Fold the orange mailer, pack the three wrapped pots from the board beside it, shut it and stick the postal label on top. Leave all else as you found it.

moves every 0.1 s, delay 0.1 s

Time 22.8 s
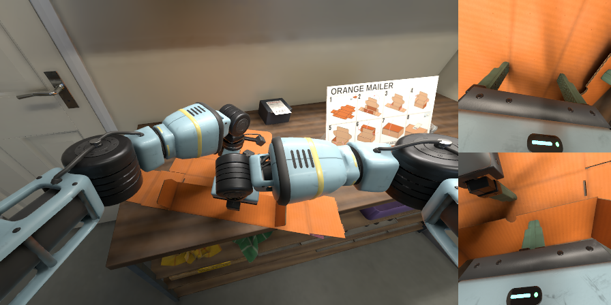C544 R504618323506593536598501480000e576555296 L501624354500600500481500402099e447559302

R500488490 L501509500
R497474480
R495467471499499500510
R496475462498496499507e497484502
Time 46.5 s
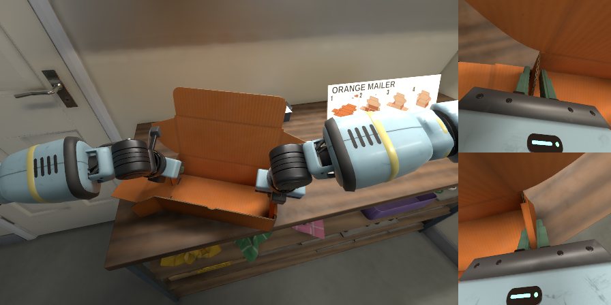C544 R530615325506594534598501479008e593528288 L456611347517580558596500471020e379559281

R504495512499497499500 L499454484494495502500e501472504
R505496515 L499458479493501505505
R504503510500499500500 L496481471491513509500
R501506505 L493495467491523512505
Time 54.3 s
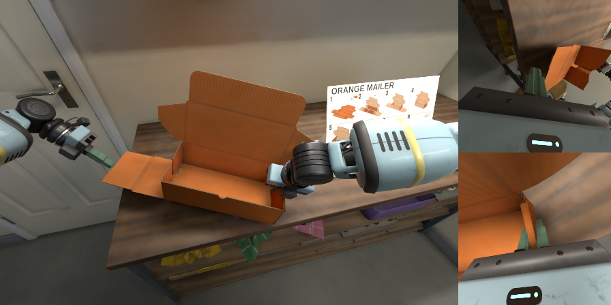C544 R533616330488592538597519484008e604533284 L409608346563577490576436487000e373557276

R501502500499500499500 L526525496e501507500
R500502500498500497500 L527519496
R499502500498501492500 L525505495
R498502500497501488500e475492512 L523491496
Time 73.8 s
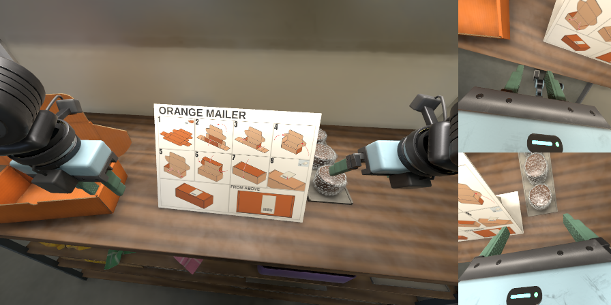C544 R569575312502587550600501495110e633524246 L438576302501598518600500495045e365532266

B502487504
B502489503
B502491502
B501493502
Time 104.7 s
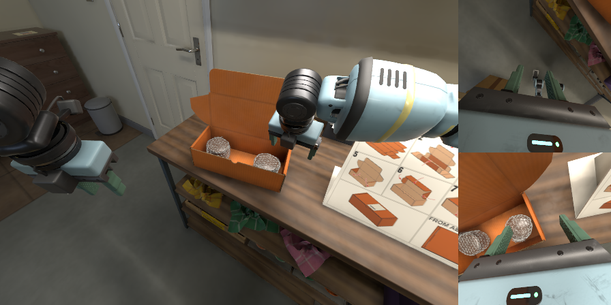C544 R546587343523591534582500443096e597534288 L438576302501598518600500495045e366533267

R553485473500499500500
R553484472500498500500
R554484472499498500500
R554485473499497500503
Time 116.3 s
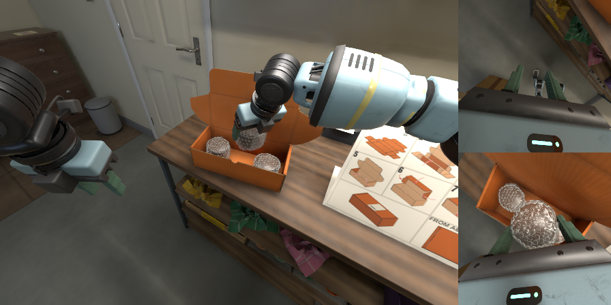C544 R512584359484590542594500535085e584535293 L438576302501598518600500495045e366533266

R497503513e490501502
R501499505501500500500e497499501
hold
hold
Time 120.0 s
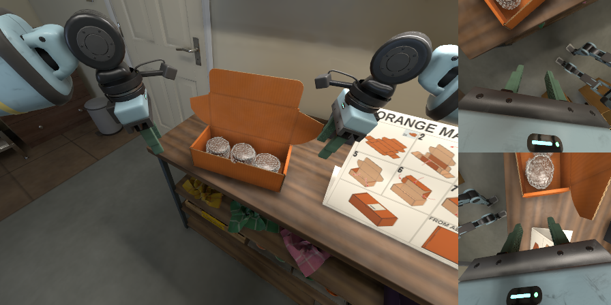C544 R558574332480598509524496597045e619533271 L457570331514599504528500404045e386532287

R518503497496477495500 L511497517500520501500
R506505501497486497500 L505498509500511500500
R501502501 L501499503
L500499500501501500500
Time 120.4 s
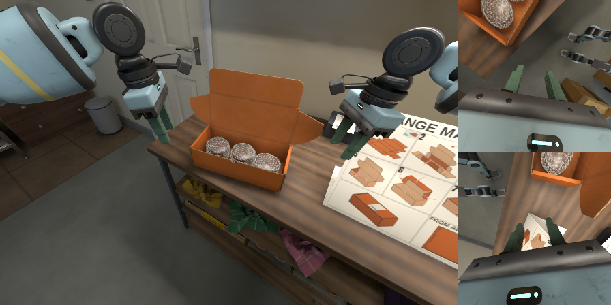C544 R565575330485599500497500600044e620533270 L461569337514599500504499400045e394532292

hold
hold
hold
R500500500 B501502498
B502505496
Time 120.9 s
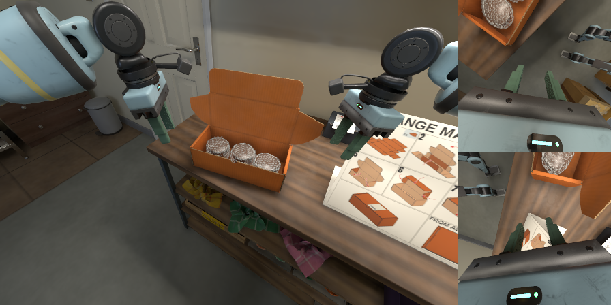C544 R565575330486599500497500600044e620533270 L461568337514599501503500400045e394532292

B502510493
B503514489
B505518486
B506521484
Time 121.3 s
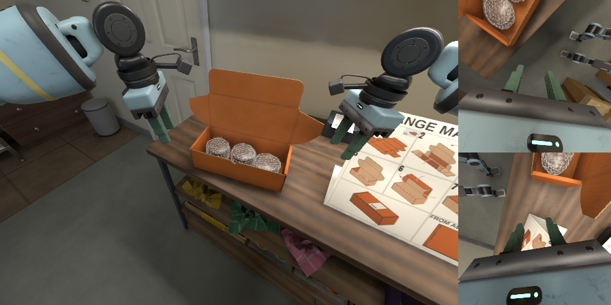C544 R565575330486599500497500600044e619533270 L461568337514599501503500400045e394532293

B507524482
B508527479
B509530476
B510533474
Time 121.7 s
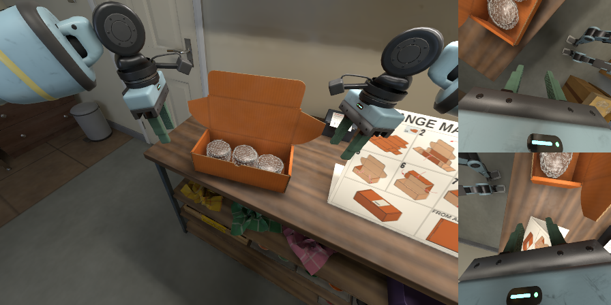C544 R565575330486599500497500600044e619533270 L461568337514599501503500400045e393532294

B510535473
B511536472
B511537471
B512538470
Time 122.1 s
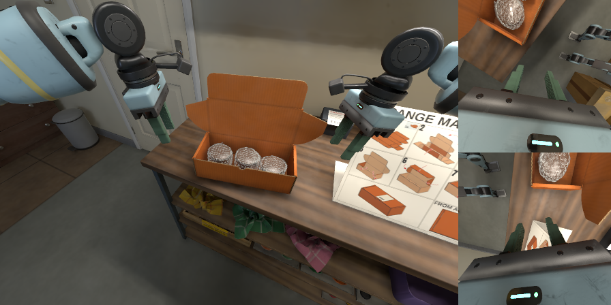C544 R565575330486599500497500600044e620533270 L461568337514599501503500400045e394532292

B512539470
B511539470
B511538470
B511537471
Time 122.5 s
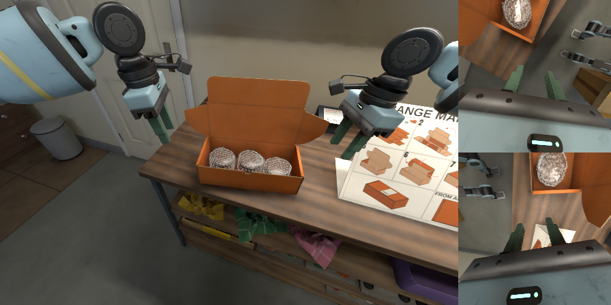C544 R566575330486599500497500600044e619533269 L461569337514599501503500400045e394532294

B511536472
B510534474
B509532475
B509529477
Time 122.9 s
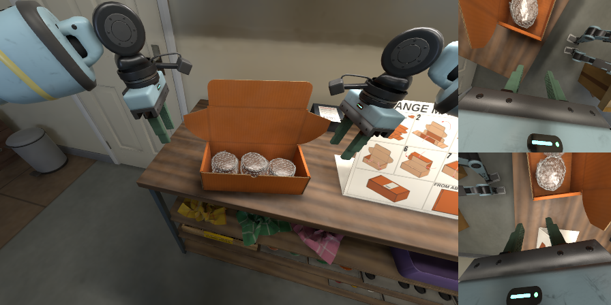C544 R566575330486599500497500600044e620533270 L461569337514599501503500400045e395532292

B508527479
B507524481
B506520484
B505517487
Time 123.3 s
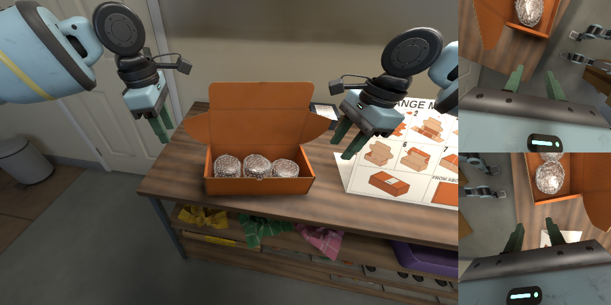C544 R566575330486599500497500600044e620533270 L461569337514599501503500400045e394532293

B503513490
B502509493
B501505496
hold
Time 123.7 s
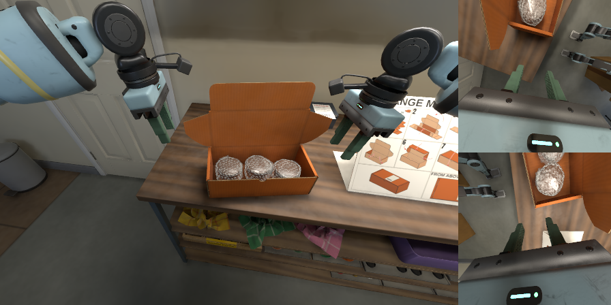C544 R566575330486599500497500600044e620533270 L461569337514599501503500400045e395532292

hold
hold
hold
hold
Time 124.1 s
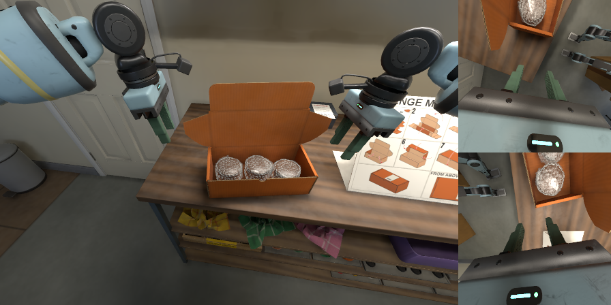C544 R565575330486599500497500600044e620533270 L461568337514599501503500400045e394532292

R509496506 L497498515
R518492514 L497495531
R519487527 L508494543500499500500
R514484538500499500500 L520494547500498500500
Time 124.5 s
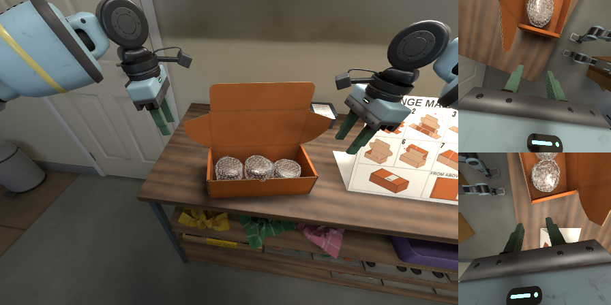C544 R570573334486599500497500600044e620533270 L461567346514599500503500400045e398532294

R505485544 L519500540
R496488546e459488529 L510507528
R493491542e456490528 L503508515
R494495537 L500504506
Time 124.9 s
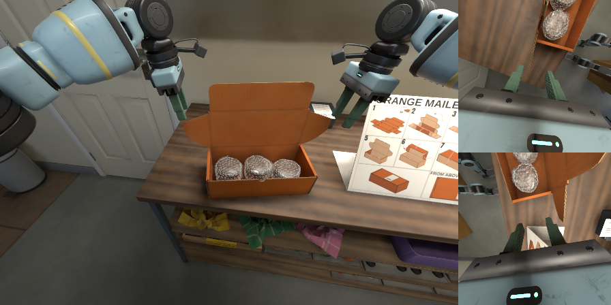C544 R572567353485599499496501600044e607530281 L467568360514599500505499400045e415531300

R498500533501500499500
R503502527
R507505519
R508505511
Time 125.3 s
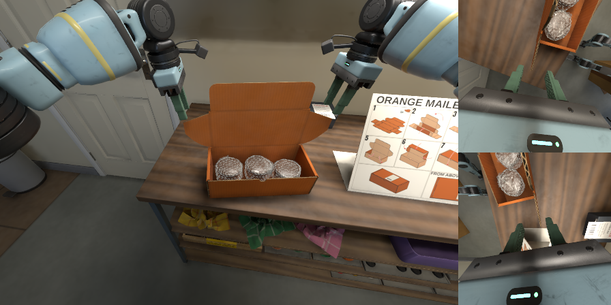C544 R572566365486599499496501600044e589528290 L467568361514599501505500400045e416531300

hold
R501501501
hold
hold
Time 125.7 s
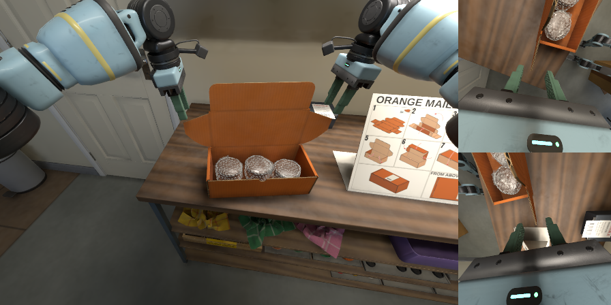C544 R573567367486599499496500600044e584529292 L467568361514599501505500400045e416531300

R498509500499500500500 L502508502499500500500
R496520499498500500491 L506519503497501500491
R496526500498501500500 L506525503e508508503
R499524500499501500462 L503523502499500500464
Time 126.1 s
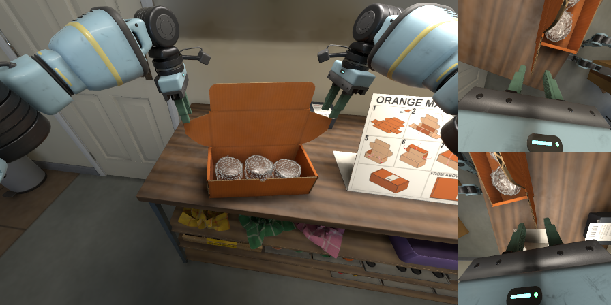C544 R572575367486599497496502600035e585533292 L469575362514599498504497400036e419534301

R500515500 L500514500
R500507499 L499507499
hold
hold
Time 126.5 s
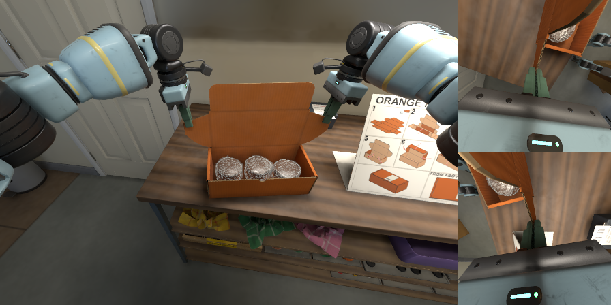C544 R572579367486599497497502600002e586535292 L469579362514599498504497400002e418536301

hold
hold
R499500496499508500500 L501500496500493500500
R498500490500519499500 L503500491501482501500
R497500486500526499500e534497486 L504500486501474501500
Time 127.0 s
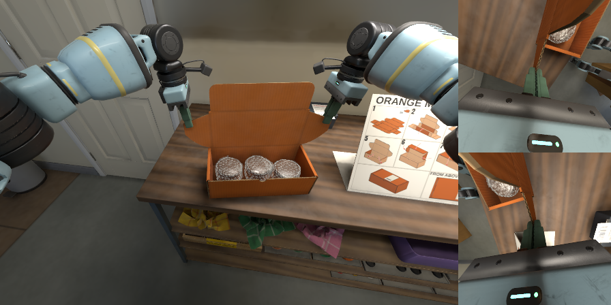C544 R572579365486599499509502600002e592535290 L469579361514599500517497401002e416536301

R496500484500530499500 L506500484500470500500
R494501484500531499500 L508500485500469500500e488496496
R492501485500532499500 L510500486500469500500e493493497
R490501486499532499500 L511500487500468500500
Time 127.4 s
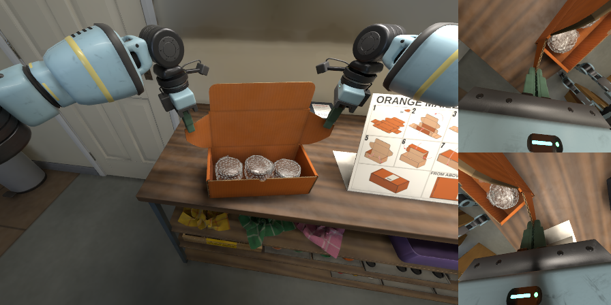C544 R570578359488599506547501588002e602533285 L471578355512599506553498415002e411535299

R489501488499531499500 L512500488500468501500
R488501489500531499500 L513500490500469500500
R487501490500532499500 L514500491501469500500
R486501492500532499500e499495500 L516500493501468500500
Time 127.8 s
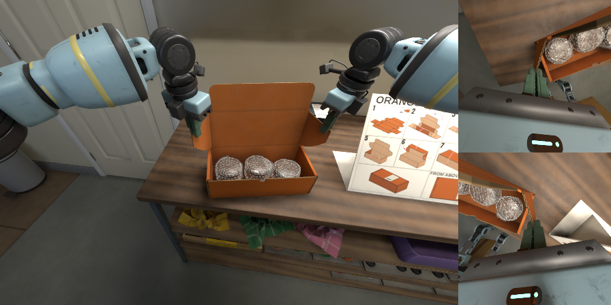C544 R566578354492599511582500558002e607533281 L476579350508599511586499448002e411534299

R485501494500531499500e496492501 L516500495501468500500
R485501496500531499500 L516500497501469500500e516494503
R485501497500530500500 L516500498501470500500e518493503
R488503496503523500500 L512502497504477500500e510495501
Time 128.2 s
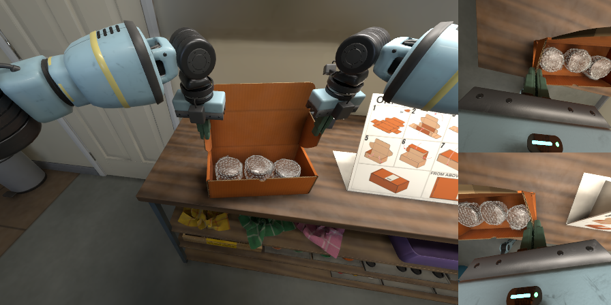C544 R559578351498599514600500509002e606529282 L484579347500599513600500499002e419530301

R493506494507513500500 L507505494508487500500e498498499
R498510491513506500500 L503509491513495500500e488498497
R501514487518502501500 L501512487518499501500
R503516487520499500500 L500515486521501502500
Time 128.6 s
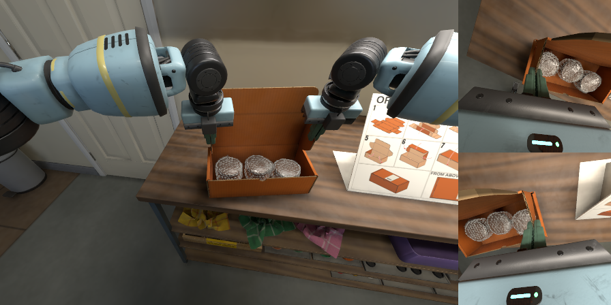C544 R557580348500596529600501496002e610530279 L486581344498596528599499511002e417530300

R504518488521497500500 L499517487521502502500
R503520490521498499500 L499518489521502502500
R503521490521499499500 L499519490521502502500
R502520492518499500500 L499518491518501502500
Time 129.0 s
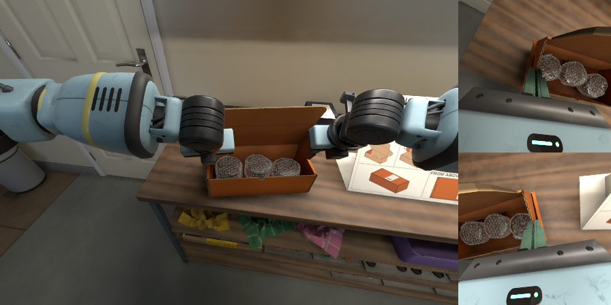C544 R557587342498580559600502500002e622535269 L486588339497581559600498508002e412531299

R502519493515500500500 L500516492516500501500
R501513495509500500500 L501511495510500500500
R501507497 L500505497
hold
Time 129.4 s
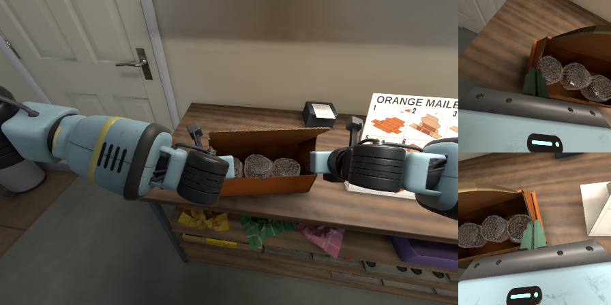C544 R557592340497566575600503502002e627543264 L486593336497566575600497507002e414536300

L500501499
R501504499499501499500 L500501499499500500511
L501494493e502491499
L502483484498500499519e503486498
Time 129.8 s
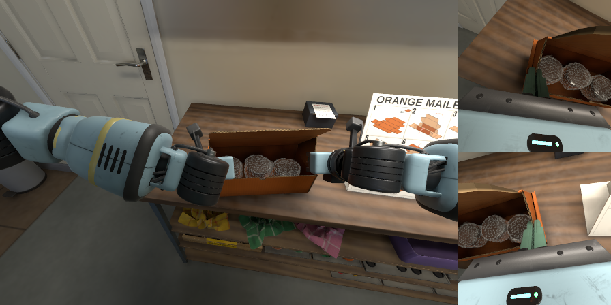C544 R557592340497566575600503501002e627544263 L486593336497566575600498506009e414536300

L498479480494499492500
L490486481487499482505
L485490487482499474500
L485493490480499470500e439515472
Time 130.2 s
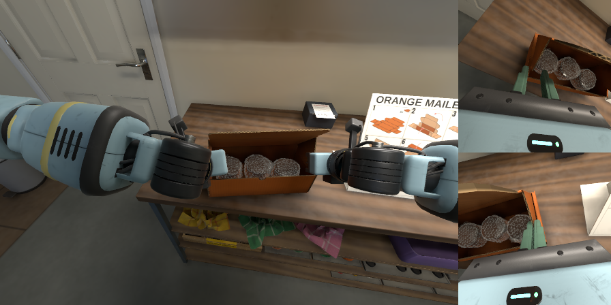C544 R557593340497565576600503501002e627544264 L483586327513577563597476509026e400534295

L492492495479499467500e444516469
L499489501477500465505e454518470
L502486506477500464500e464520473
R501503500498500499500 L503485507477499464500
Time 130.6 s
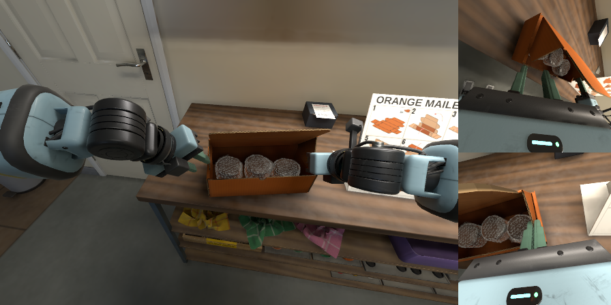C544 R557593340497565576600503501002e627544264 L481582327551578537575439524031e380542283

L502483507477499463500
L502482508477499463506
L501482509477499464500
L500481509477499464503
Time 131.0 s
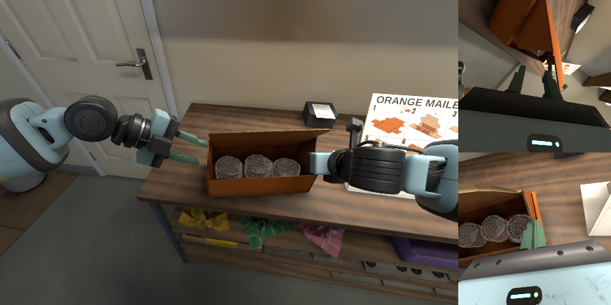C544 R557592340497566575600503501002e627544263 L482575329582555517542422547037e374550278

L499481509477499464500
L499481509477499464500
L509485508482499472500
L524492505490499484500e521530507
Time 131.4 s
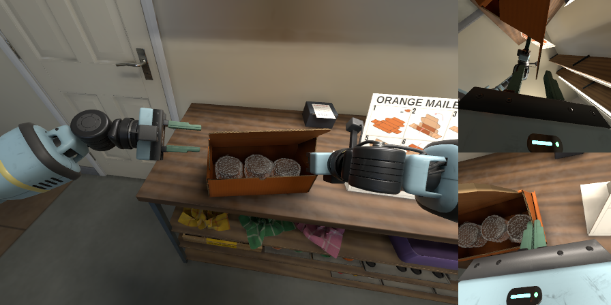C544 R557592340497566575600503501002e627544263 L481567332599512507503432573040e375567274

L531497503e524523511
L528500502499500498460
L517500501
hold
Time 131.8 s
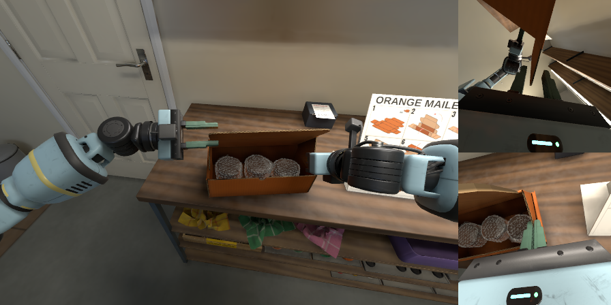C544 R557593340497566575600503502002e627544264 L493565334600502506497436577024e383577277

L501500500
R501503500
hold
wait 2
R501494493498500499511
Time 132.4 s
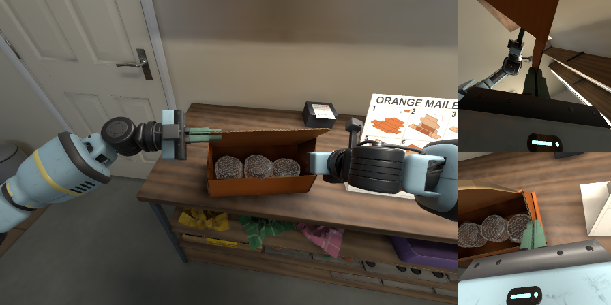C544 R557593340497566575600503501002e627544264 L494566334600503506497436577002e384577278

R503485486498500499517 L501500500503500500500
R517478487499498499500 L501505496511499501500
R531478493497494497511e520487468 L501509492520499501500
R524474501493486494500e513481476 L501512491526499501500
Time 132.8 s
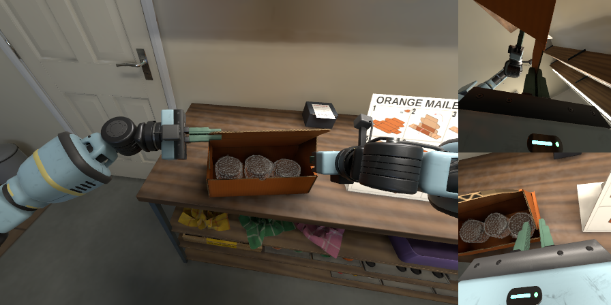C544 R560587335497567574600502503019e630541259 L494566333600502506497431572002e385578278

R506467508490478491511 L501513492529499501500
R494463512489474489500 L501513494531500502500
R492463513488473489511 L501514495532500502500
R493463512488473489500 L501515496532500501500
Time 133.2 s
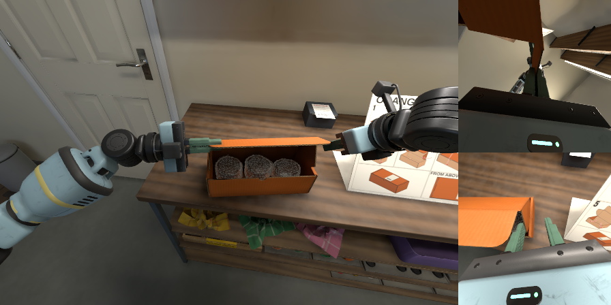C544 R565574338487577563595492530041e632533254 L494570329600502507499408540002e385585274

R488461510489473490512 L504519495532500503500e507517491
R482469507488474490500 L502516498532500503500
R474480506489474490511 L500515499531500501500
R463493504489475490500e463485533 L500514501531500501500
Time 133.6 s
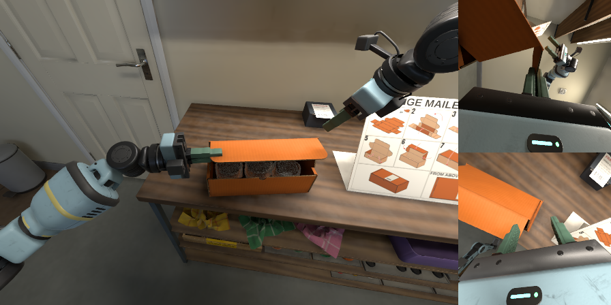C544 R559558342480590538570486570070e620522267 L494578328600500507500401489002e389595268

R453503502490476490510e456486535 L500514502532500502500
R447509501491477490500 L500513503532500502500
R447511500491478491511 L500513503531500501500
R448511500491479491500 L500512505531500501500
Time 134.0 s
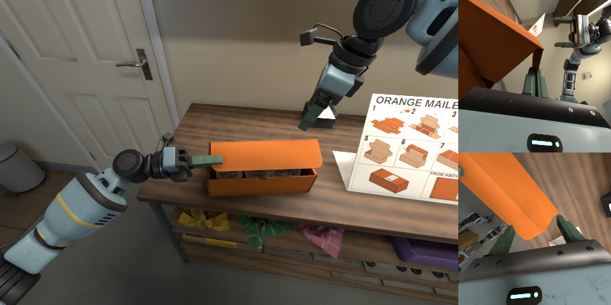C544 R542559343483596520543489590085e605518278 L494583329600498507502413451002e393601266

R447510500491479491510e438499527 L500511506531499502500e512510498
R449509500491480491500e435500521 L501508506528499501500e510507500
R452508500492481492503e435503517 L501507504523500501500
R464507500494485494500 L500503503514500501500
